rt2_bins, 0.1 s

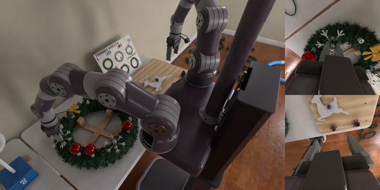R 316 -440 1066, 0 0 -100, 0 -100 0, 94. L 538 331 899, -1 1 -100, 77 -64 -1, 20. Base. Camera -71 485 1652, 40 -60 -70, -83 -56 0

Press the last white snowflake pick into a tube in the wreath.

0 128 128 128 128 128 128 0 128 128 124 128 128 128 254 128 128 128
